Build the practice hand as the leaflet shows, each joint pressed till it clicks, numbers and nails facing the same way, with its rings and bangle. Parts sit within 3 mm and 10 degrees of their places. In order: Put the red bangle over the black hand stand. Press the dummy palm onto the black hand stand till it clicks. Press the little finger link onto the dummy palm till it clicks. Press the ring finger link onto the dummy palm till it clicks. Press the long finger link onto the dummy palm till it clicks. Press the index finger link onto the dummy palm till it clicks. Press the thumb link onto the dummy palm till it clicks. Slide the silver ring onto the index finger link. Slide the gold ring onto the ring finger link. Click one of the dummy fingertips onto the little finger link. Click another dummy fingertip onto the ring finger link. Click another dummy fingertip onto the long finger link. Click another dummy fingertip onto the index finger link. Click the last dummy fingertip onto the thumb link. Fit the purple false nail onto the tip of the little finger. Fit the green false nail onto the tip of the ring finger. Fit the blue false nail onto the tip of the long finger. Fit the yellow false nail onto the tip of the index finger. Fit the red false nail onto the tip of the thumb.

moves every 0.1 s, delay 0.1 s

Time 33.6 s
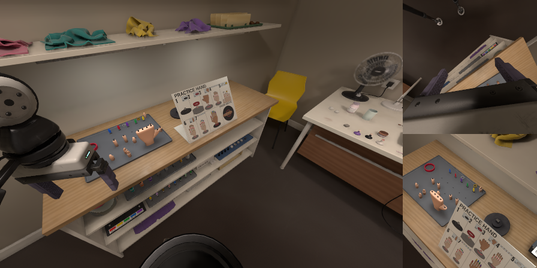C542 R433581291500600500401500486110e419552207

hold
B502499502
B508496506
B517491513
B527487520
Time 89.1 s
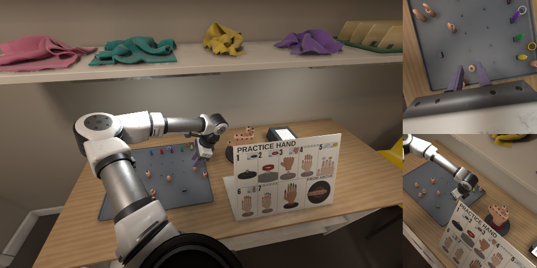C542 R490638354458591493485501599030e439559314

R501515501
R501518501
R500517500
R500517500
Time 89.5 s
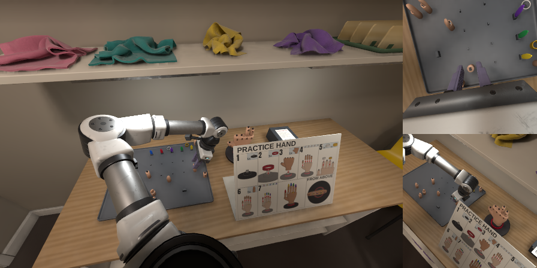C542 R490644354458591493485501599030e440563316

R500515500501500500500
R500509500
hold
hold
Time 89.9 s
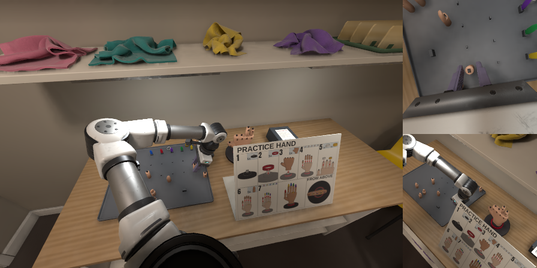C542 R490649354458591494485500599030e440565316

R500500500500500500470
hold
hold
hold
hold
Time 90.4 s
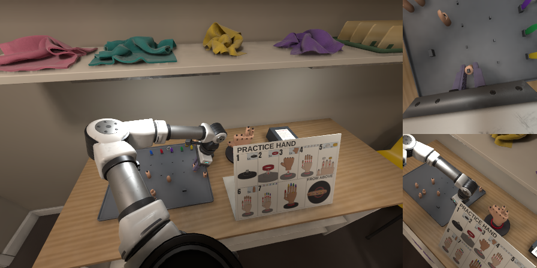C542 R490649354458591494485500599016e440565317

hold
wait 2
R500494500
R501488501500501500500
R501482503500506500500
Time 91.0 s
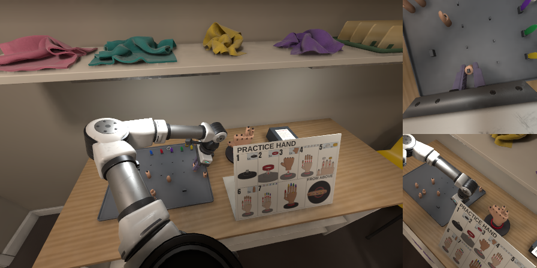C542 R490647354458591494485500599016e440564316

R501480506500514500500
R502480511500524500500
R503482516500532500500
R505482517500536500500
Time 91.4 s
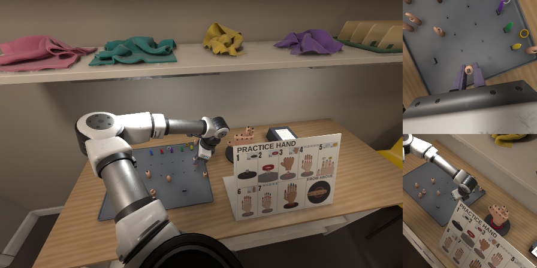C542 R491639359459591507517500598016e440558314

R506482517500537500500
R507483515500537500500
R510484514501537500500
R514486511501536500500
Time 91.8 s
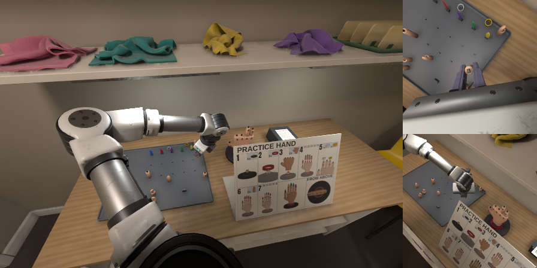C542 R494632365468591528566500575016e436553309

R518487510500536499500
R520487509500537499500
R521488508500537500500
R521488508500537500500
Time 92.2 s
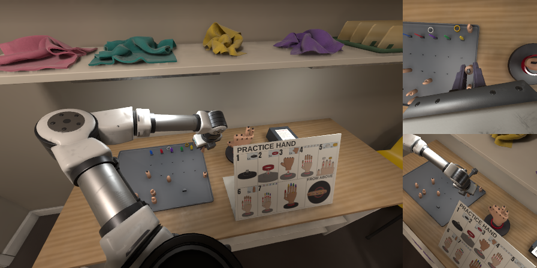C542 R503626369487591540595500531016e433551305

R522488508500537500500
R522488507500537499500
R521488506500537499500
R521488506500536500500
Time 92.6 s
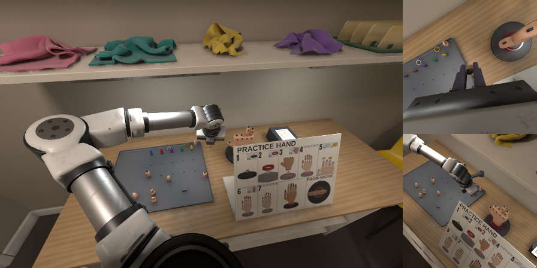C542 R511622372507591541599500484016e430553303

R521488505501536500500
R522489505500537500500
R521488505500537500500
R520488504500537500500
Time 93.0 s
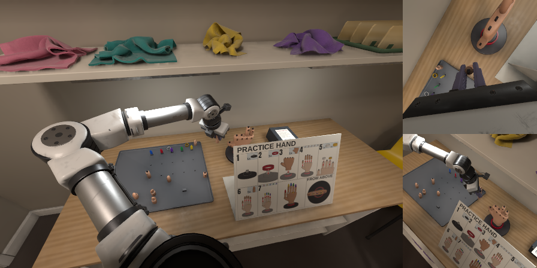C542 R520617374527591532577500436016e429558304

R520488503501537500500
R520490503500537500500
R521491504500535500500
R523493505500527500500
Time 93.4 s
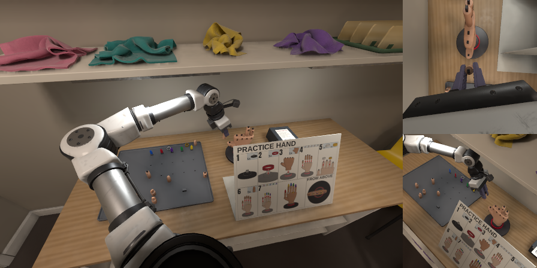C542 R528612375539591514533500406016e433565310

R525495507500518500500
R532498510501509500500
R537501513
R534503511
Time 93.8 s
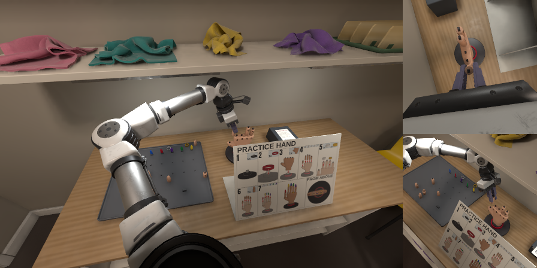C542 R543610379542591504511500401016e447568322

R525503506
R513502503
hold
R501500500
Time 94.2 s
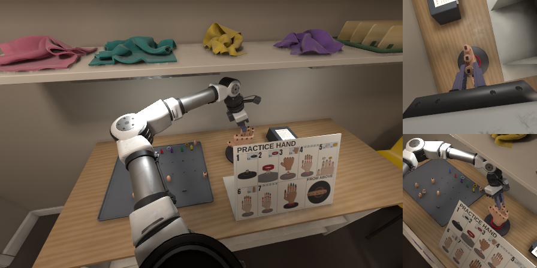C542 R549611381541591505511500401016e452568325

hold
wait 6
R499502500
R499504500
R500505500
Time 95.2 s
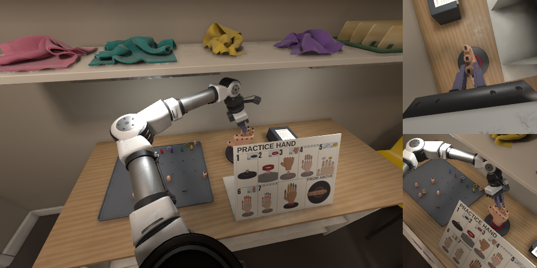C542 R549612381542591505511500401016e452568325

R500505500
R500506500
R500506500
R500506500
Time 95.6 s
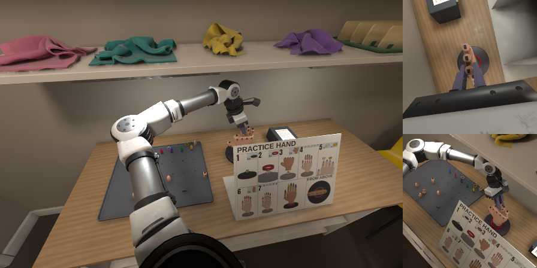C542 R549614381542591505511500401016e452569325

R500508500
R500510500
R500512500
R500512500
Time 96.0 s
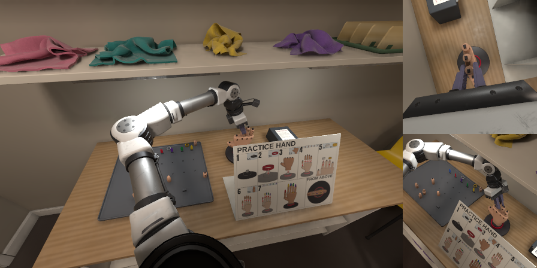C542 R550615381542591506511501401016e452570325

hold
hold
R500507500
R500502500499500501514
R500501500
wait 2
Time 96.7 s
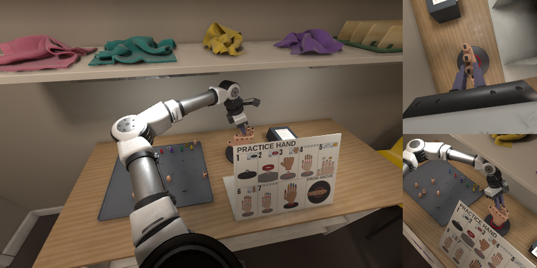C542 R549614381541591505511500401016e452569325

hold
hold
R498499500
R487496499500496500500
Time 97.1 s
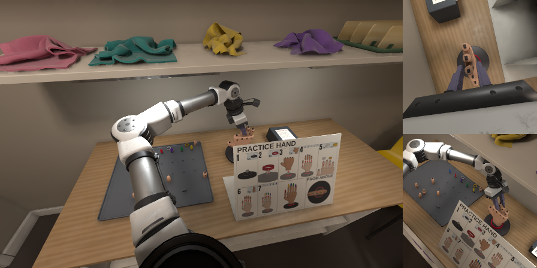C542 R549615381541591505511500401030e452569325

R474493498500489500500
R464494498500478499500
R460498498500469499500
R458502497499465500500
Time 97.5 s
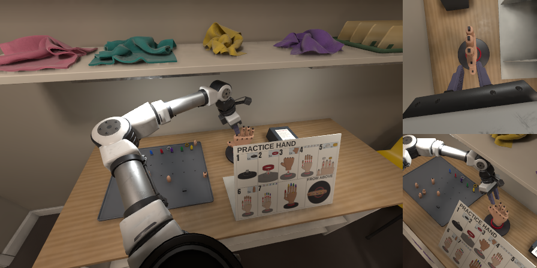C542 R536612380539591517539500408030e440565316

R458505495499464500500
R458507493500463500500
R458509490500463500500e481482473
R459510488499463500500
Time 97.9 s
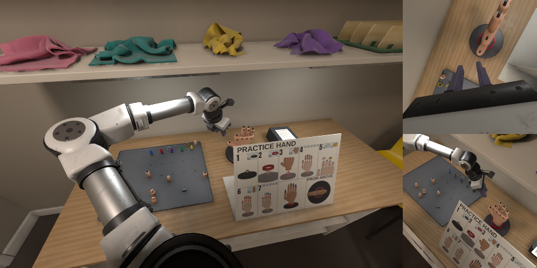C542 R520615378527591533577500436030e432558307

R459511488499463500500
R459511487500463500500e490487480
R459511486500464501500e488503485
R458511486499464500500e490507488
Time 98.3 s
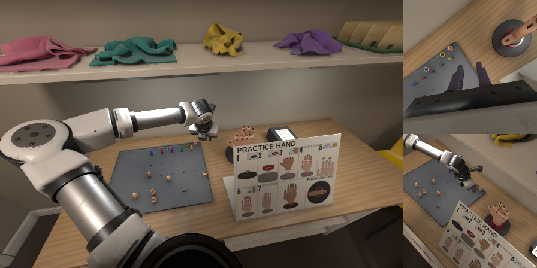C542 R502619373507591542599500484030e426552297

R458511486499463500500e492500488
R458511485500463501500e495496490
R460510484500463501500e497495492
R459511484499463500500
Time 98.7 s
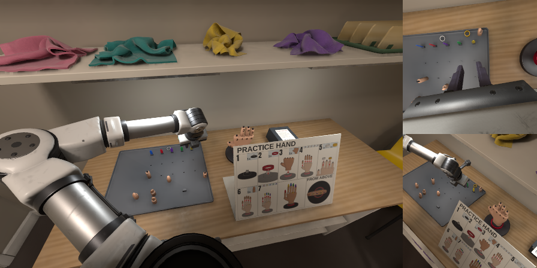C542 R485624367484591539593500537030e422553292

R459511484500463500500
R459511483500463500500
R460511482500463501500
R461511482499463501500
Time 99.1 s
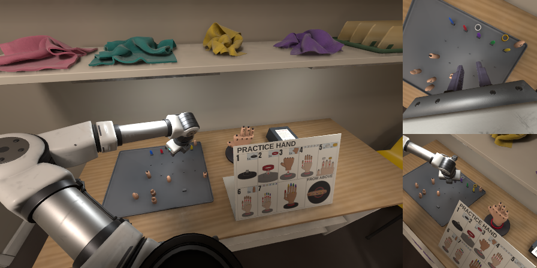C542 R467628360467591526560499580030e420552288

R461511483499463500500
R461511482500464500500
R463511482500465500500
R465513483500471500500
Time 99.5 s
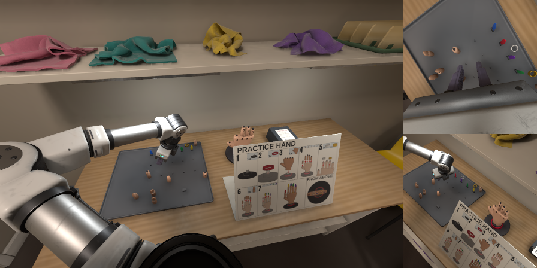C542 R451633352458591505511500599030e418554285

R468515486499479500500
R473516488499488501500
R479514492
R488508495
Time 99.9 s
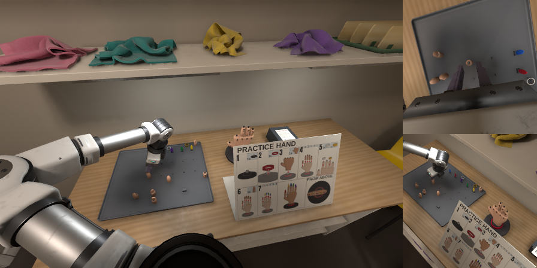C542 R438639346458591493484501599030e415557280

hold
R500500500
hold
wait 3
R499508500
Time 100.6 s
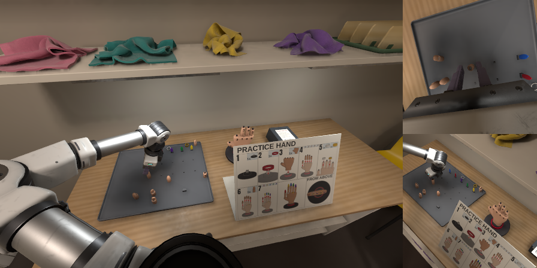C542 R436641346458590493484500599030e414558278

R499515499
R499518499
R500517500
R500517500
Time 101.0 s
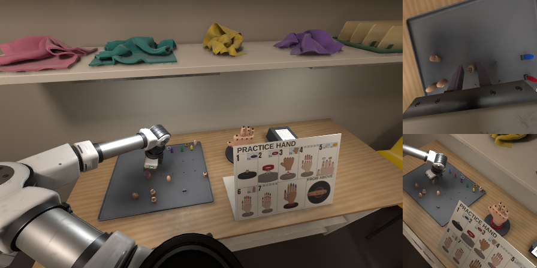C542 R435646345458590493484501599030e413562279

R501515500
R500509500
R500503500
hold
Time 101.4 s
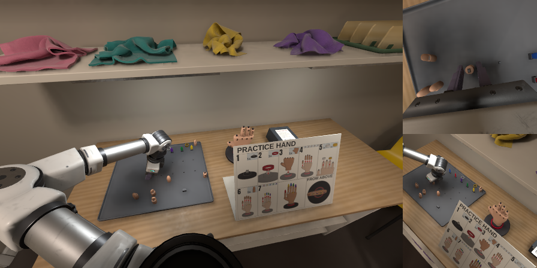C542 R436651345458590493484501599030e413564280

R500500500501500499470
hold
R500500500500500500500
hold
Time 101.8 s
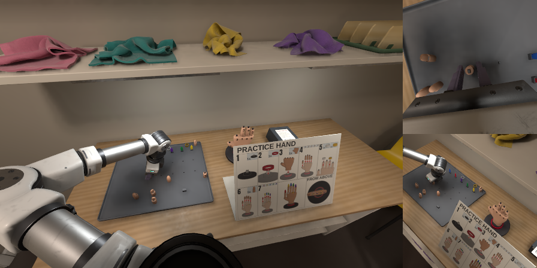C542 R436652346459591494484500599029e413564280

hold
hold
hold
hold
R500494500
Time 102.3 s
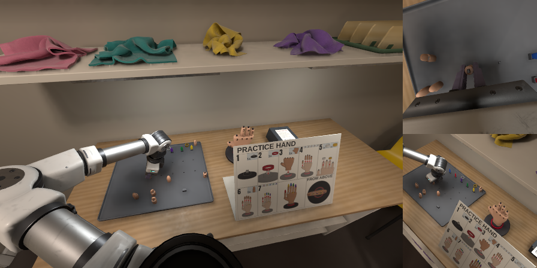C542 R436652346458591493484500599016e413564280

R500489500
R500491500
R501496501500502500500
R506489504500508500500
